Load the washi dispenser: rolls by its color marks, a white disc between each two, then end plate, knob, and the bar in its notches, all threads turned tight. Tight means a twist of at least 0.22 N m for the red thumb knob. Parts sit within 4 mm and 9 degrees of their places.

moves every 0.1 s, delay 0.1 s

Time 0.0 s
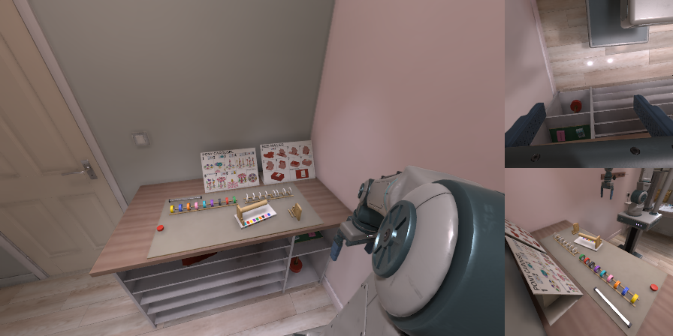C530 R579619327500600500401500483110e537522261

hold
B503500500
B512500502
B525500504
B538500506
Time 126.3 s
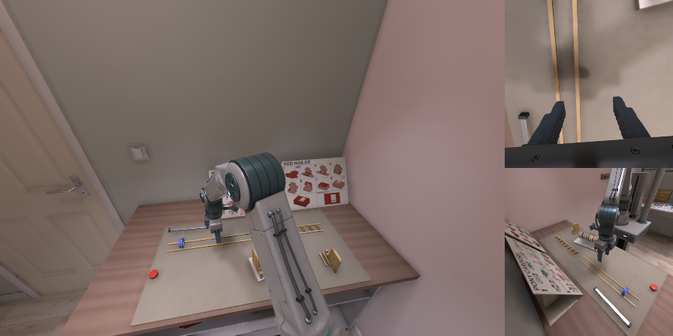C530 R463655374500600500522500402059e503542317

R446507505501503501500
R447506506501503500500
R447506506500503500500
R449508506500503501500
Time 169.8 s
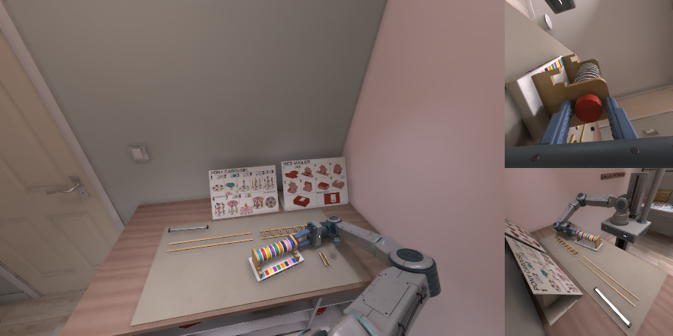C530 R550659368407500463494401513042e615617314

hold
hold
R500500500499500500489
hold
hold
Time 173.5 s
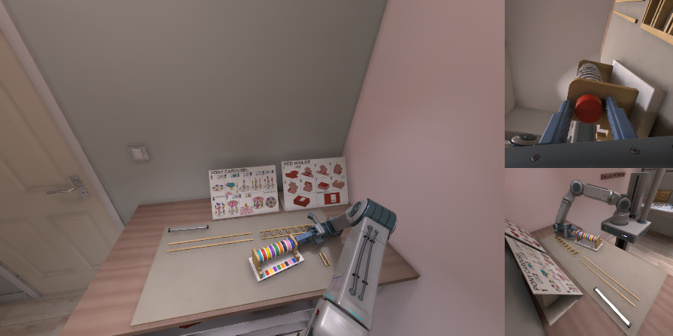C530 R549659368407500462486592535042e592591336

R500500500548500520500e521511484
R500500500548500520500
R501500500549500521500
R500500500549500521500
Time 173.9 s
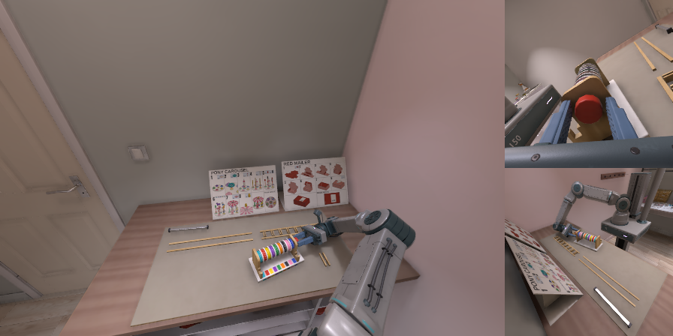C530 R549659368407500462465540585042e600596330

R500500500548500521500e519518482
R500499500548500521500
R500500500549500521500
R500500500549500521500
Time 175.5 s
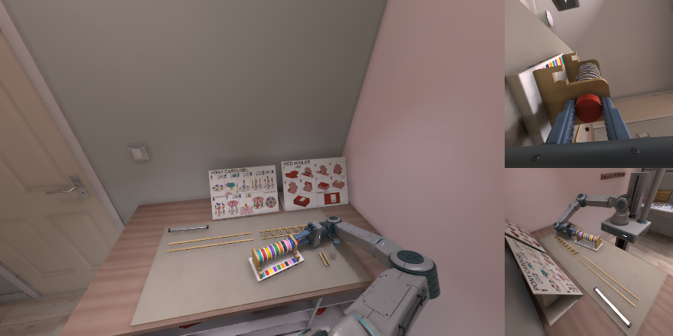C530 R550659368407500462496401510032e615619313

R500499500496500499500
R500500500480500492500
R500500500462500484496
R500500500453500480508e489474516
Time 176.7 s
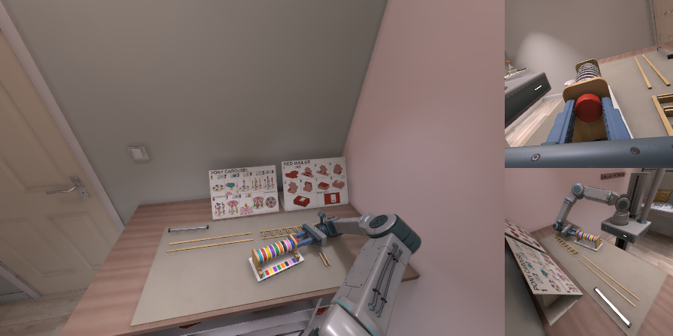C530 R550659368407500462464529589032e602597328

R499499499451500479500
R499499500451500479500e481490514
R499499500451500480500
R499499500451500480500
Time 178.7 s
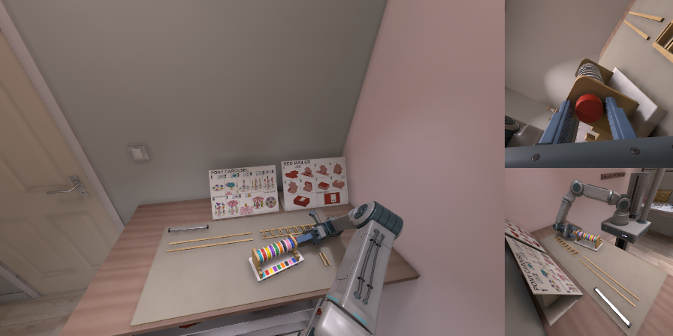C530 R549659368407501462477578559042e594592335

R500500500549500521500
R501500500549500521500
R500500500549500521500e520517483
R500500500549500521500
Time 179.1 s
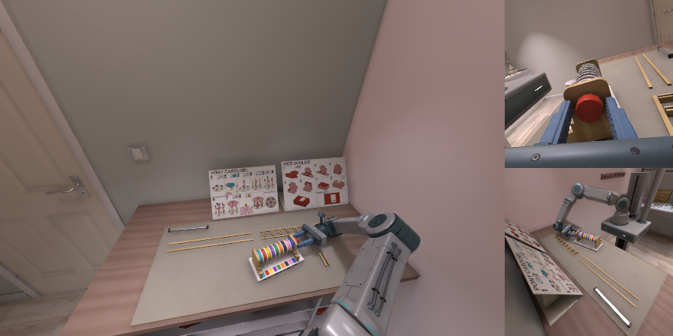C530 R549659368407500462462511592042e602597328

R500499500548500521500
R500499501548500520500e516521484
R500500501548500520500
R500500500549501521500
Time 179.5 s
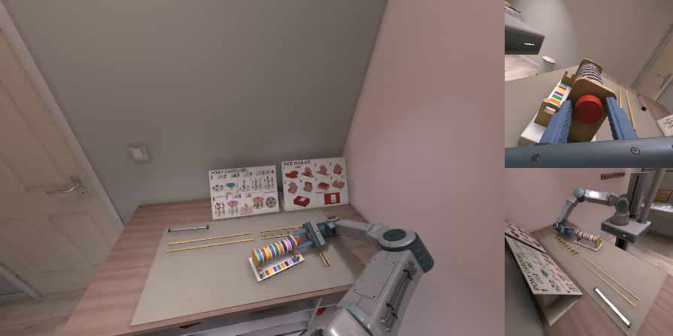C530 R549659368407500462470439573042e609605321

R500500500549500521500e513527483
R500500500546500519500
R500500500530500513500
R500500500513500506500
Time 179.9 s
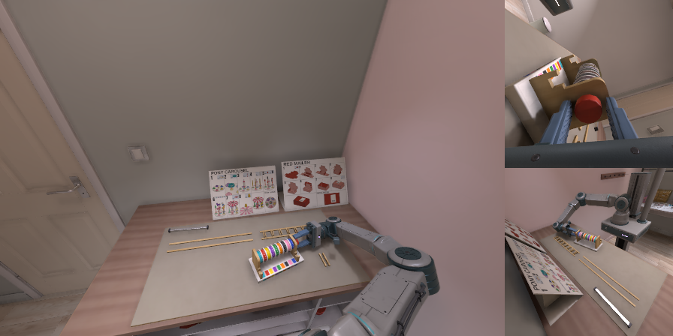C530 R549659368407500463493402516042e615617315

R499500500504500502500
hold
hold
R500500500499500499489
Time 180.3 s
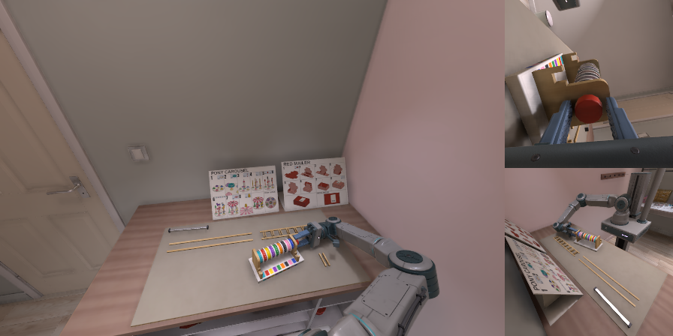C530 R549659368407500462496401509042e615619314

hold
R500500500500500500500
R500500500500500500497
R500500500497500499500
R500500500480500492496
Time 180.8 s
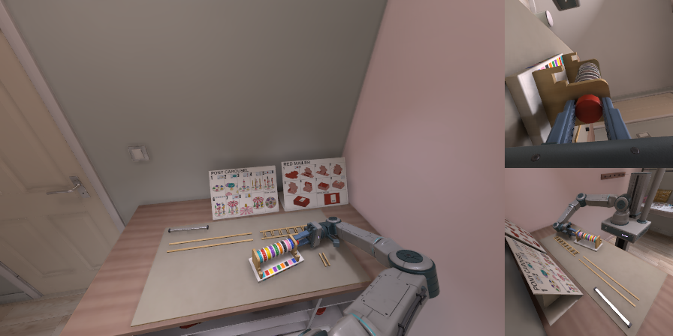C530 R549659368407500463496401510032e615619314

R500500500462500484508e493480511
R500500499453500480500
R500500499451500480500
R500500499451500480500
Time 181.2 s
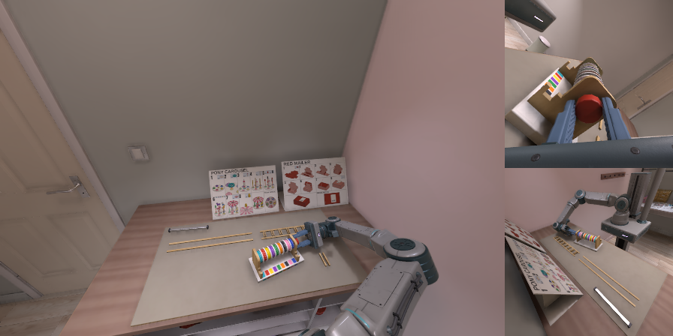C530 R549659368407500462476424560032e613611317

R500500499451500480500e485478515
R500500499451500479500
R500500499451500479500
R500500499451500479500
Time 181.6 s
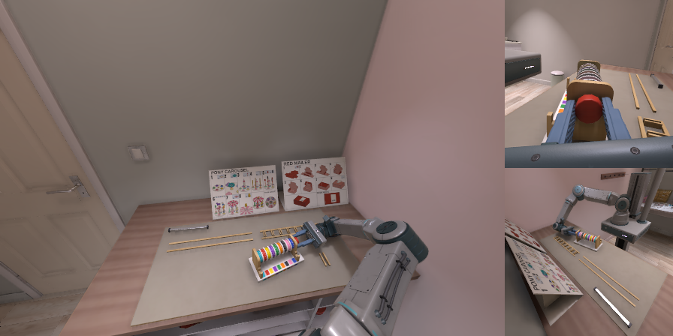C530 R549659368407500462462491592032e606601325

R500500499452500480500e482486515
R500500499452500480500
R500500499451500479500
R500500499451499479500e481490514
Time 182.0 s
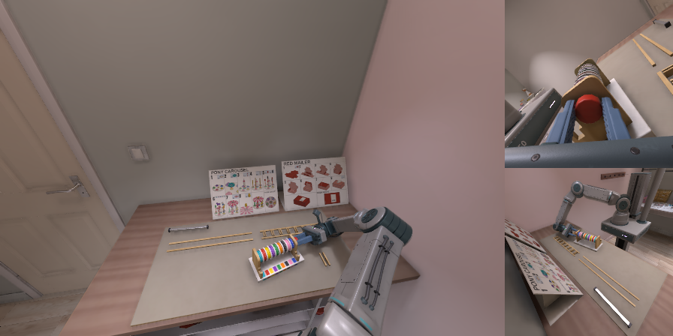C530 R549659368407500463471563572032e598594331

R500500499451499479500
R500500499451499479500
R500500499454499481500
R500500499469500487500
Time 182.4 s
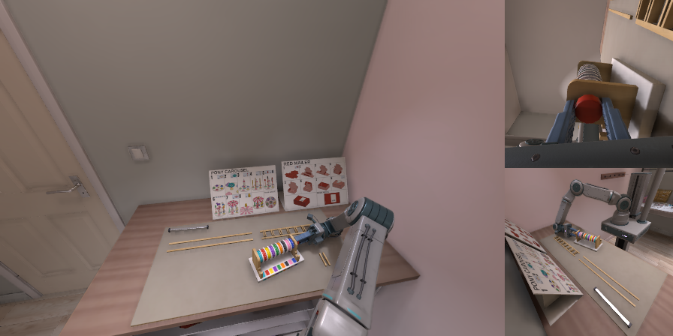C530 R549659368407500462496599510032e589590338

R500500499486500494500
hold
hold
R500500499500499501510
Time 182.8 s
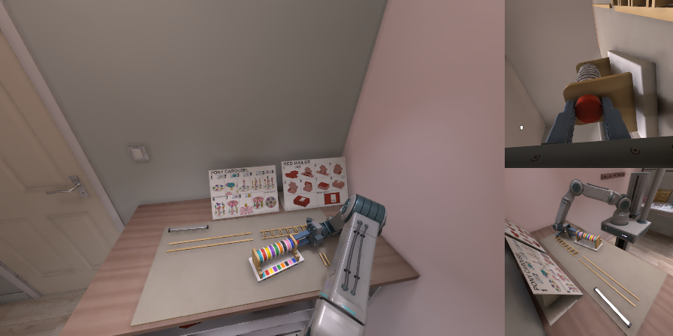C530 R549659368407500463504599490032e585589340

hold
hold
hold
R500500500504500501500
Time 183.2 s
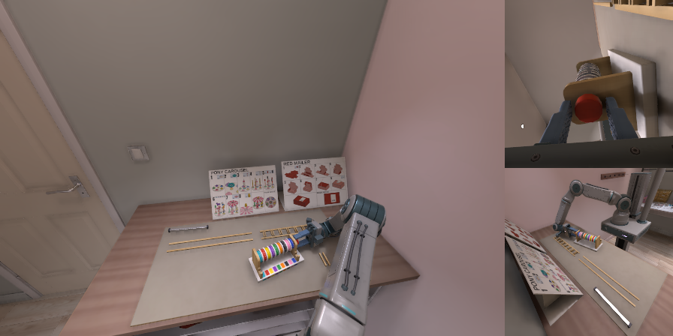C530 R549659368408500462504599490042e585589340

R500500500520500508500e511502493
R500500500538500516500
R501500500547500520500
R500499501549500521500
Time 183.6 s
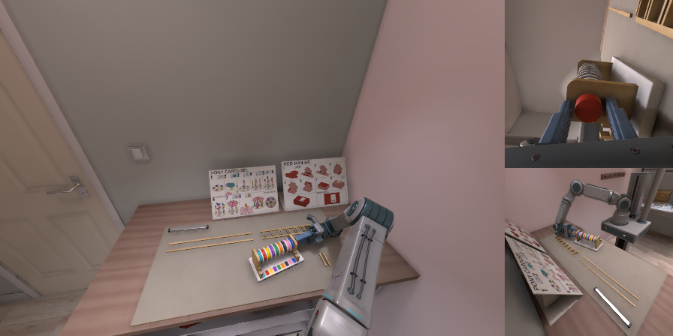C530 R549659368408500462489596527042e589590338

R500499501548500521500
R500500500548500521500e521511484
R500500500549500521500
R500500500549501521500
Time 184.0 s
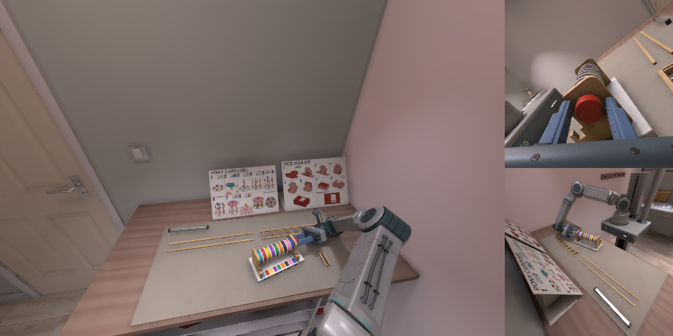C530 R549659368408500462467548581042e597594332

R500500500548500521500e520517483
R500500500548500521500
R500500500549500521500
R500500500549500521500
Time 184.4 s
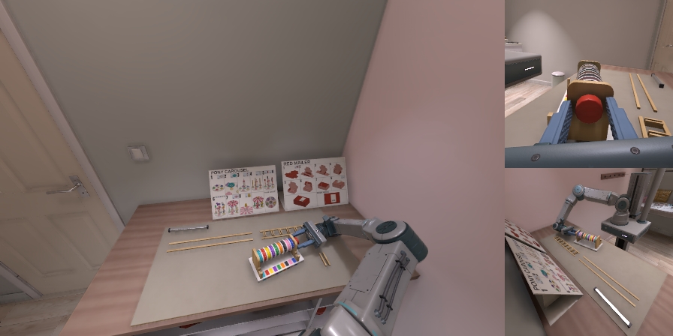C530 R549659368407500462464473589042e606601325

R500500500549500520500e516524484
R500500500548501520500
R500499500548500521500
R500500500546500520500
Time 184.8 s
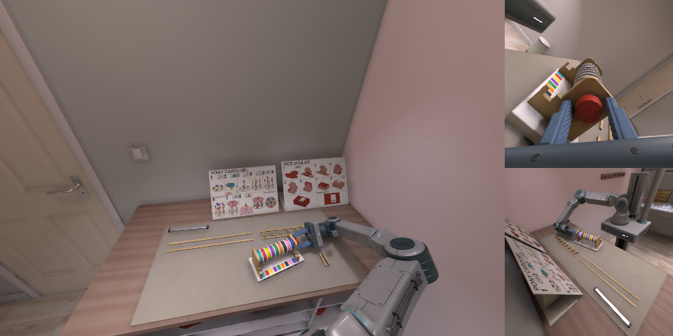C530 R549659368407500463481413546042e612610318

R500500501531500513500
R500500500514500506500
Re501505498
hold
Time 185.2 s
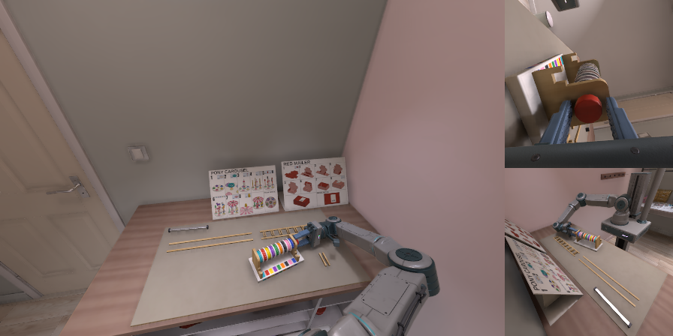C530 R549659368407500462496401510042e615617314

hold
R500500500500500500489
hold
hold
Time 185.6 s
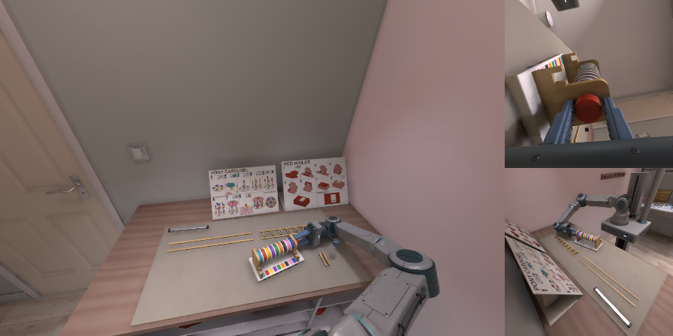C530 R549659368407500462496401510032e615618314

R500500500500500500497
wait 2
R500500500496500498496
R500500500481500492508
R500500500464500485500
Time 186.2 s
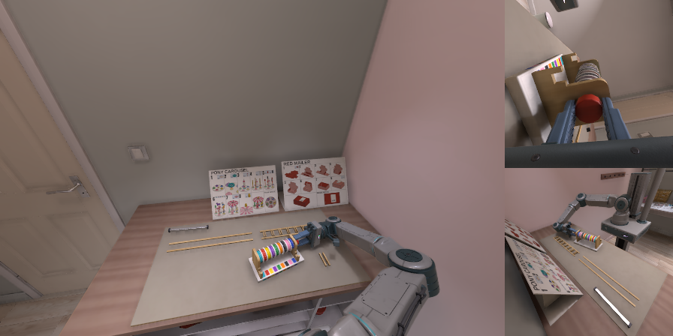C530 R549659368407500462494401515032e615618314

R500500499455500481500e490475514
R500500499453500480500
R500500499453500480500
R500499499453500480500e486479515
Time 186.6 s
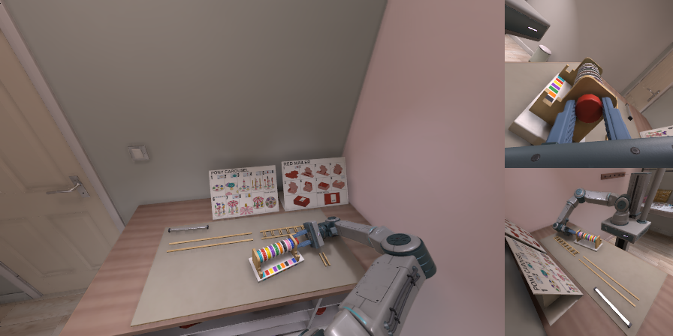C530 R549659368407500462471435570032e611608319

R500499499453500480500
R500499499453500480500
R500499500454500480500
R499499500454500480500e483486515
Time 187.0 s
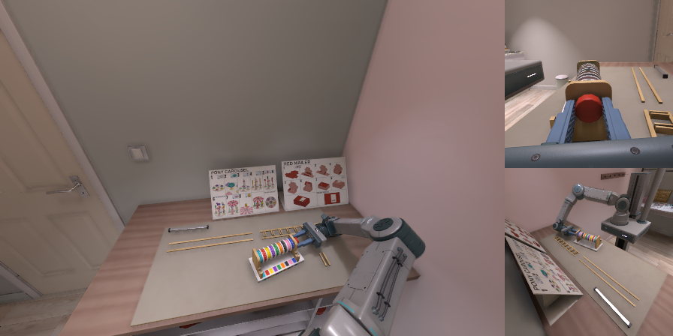C530 R549659368407500462462504593032e604599326

R499499500453500480500
R499499500453500481500
R500499500453500481500
R500500500453500480500
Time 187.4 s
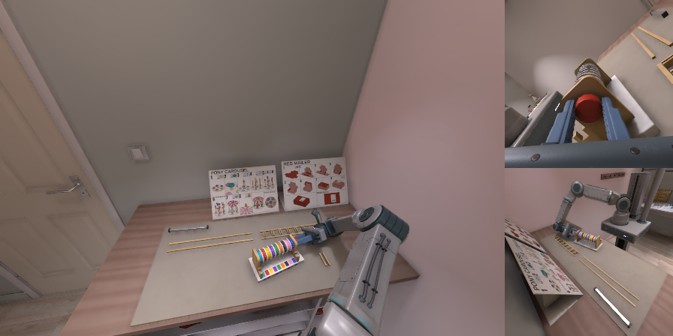C530 R549659368407500462473571566032e597593333

R499500499453500480500e482492512
R500500499455500481500
R500500499468500487500
R500500499484499493500
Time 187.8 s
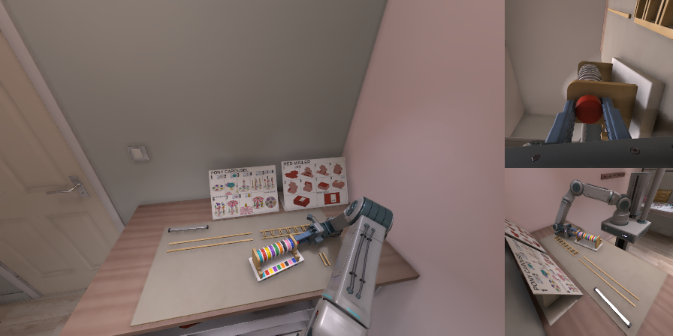C530 R549659368407500463496599510033e589590338

hold
hold
R499500499498500499515
hold
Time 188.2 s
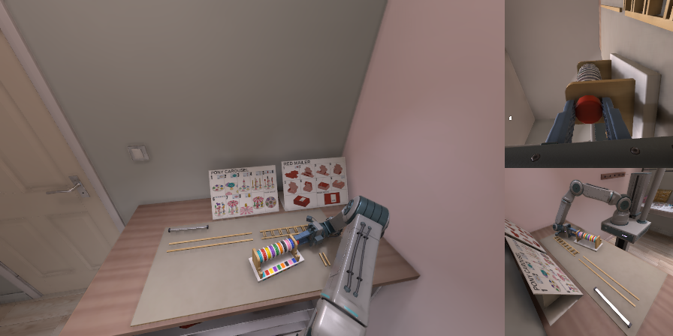C530 R549659368407500462499600503033e587590339

hold
R500500500500500500500
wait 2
R513500505e508508497
R525497511500500500480e516513492
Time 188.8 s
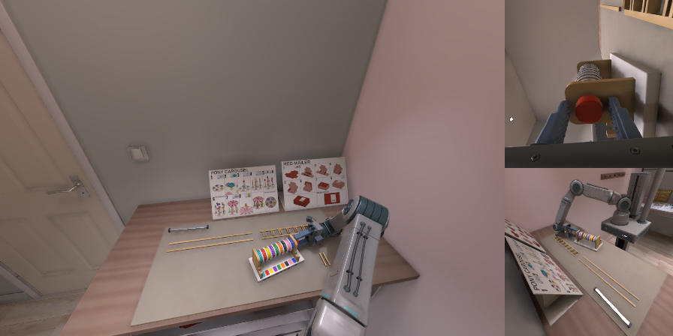C530 R549659368407500462499600501048e587589339

R525484510e517504488
R515467506e514488484
R502454504e510475481
R494451503502500500500e506470481
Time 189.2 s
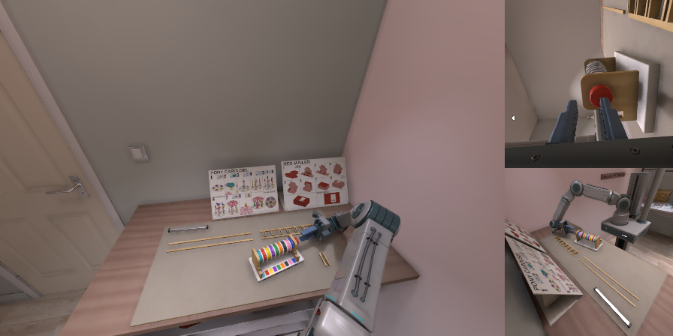C530 R558652371407500462499600501028e593590334

R486464502511498501500e500474487
R481480503521496502500
R477494505528495503500
R474501505531494503500
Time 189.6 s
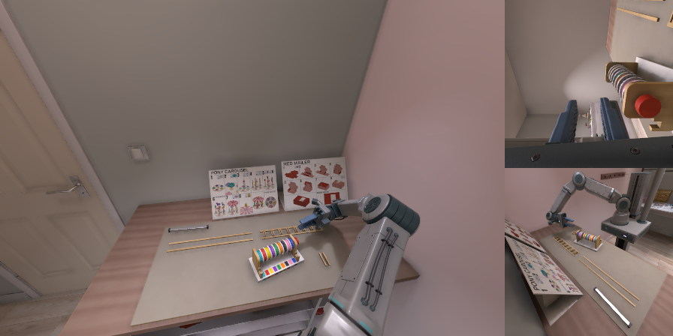C530 R553637373409505460498599517028e593579329

R471505505531494503500
R469507507531494503500
R469508507531494503500e496492499
R469508507532494502500e493489499
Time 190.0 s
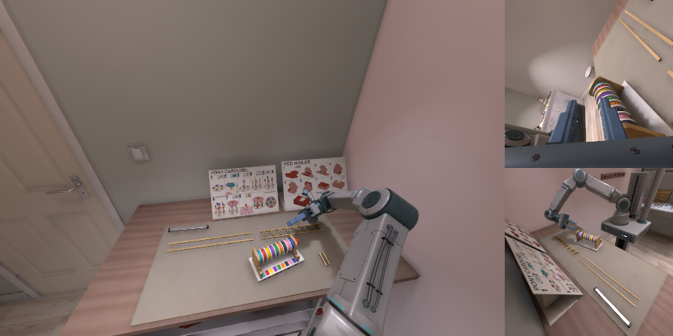C530 R541638375412521458491581558028e590575329

R470508507532494502500e491488499
R469508508531494503500
R470508508530490503500
R470507507528486502500
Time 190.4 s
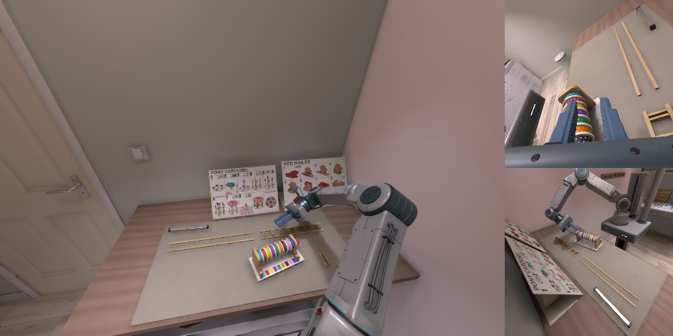C530 R528642379415537463482546587028e587570329

R469507506527484501500
R470508506527483501500
R471508506528483501500
R470508507527484501500e489498507
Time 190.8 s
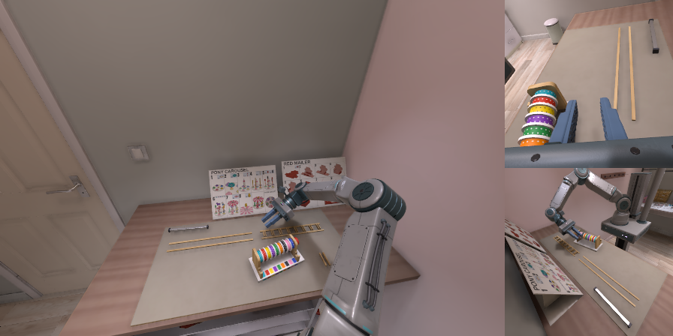C530 R515645381422550462461508592028e582569332

R470507507527484500500e489497506
R471507508527483500500e488497506
R470507508527483501500
R469507508527482501500
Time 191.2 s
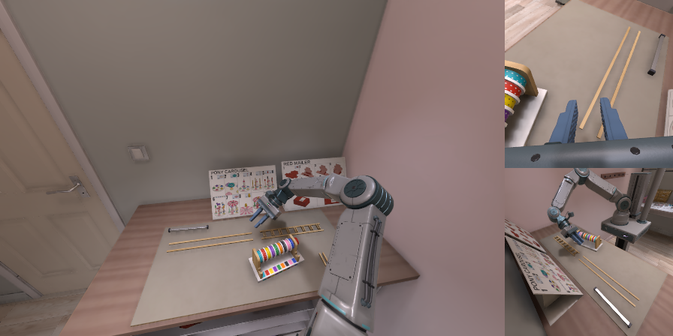C530 R502648385431564467440474575028e577569335

R470507507524479500500
R471507507521477499500
R471507507519476498500
R471507507519475497500
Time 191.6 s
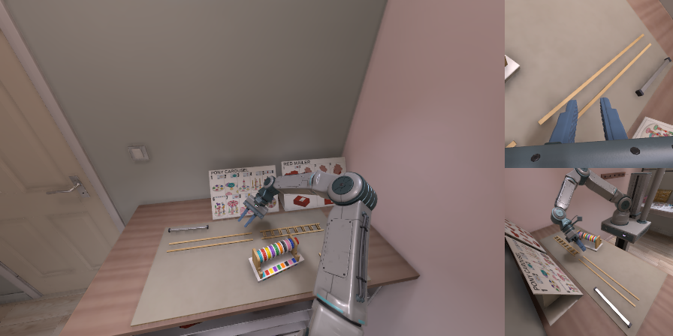C530 R490652388440575472422452540028e569569340

R471507507520475497500
R470507507520475498500e474504511
R471507507519475498500e474505510
R471507508519475497500e473503509
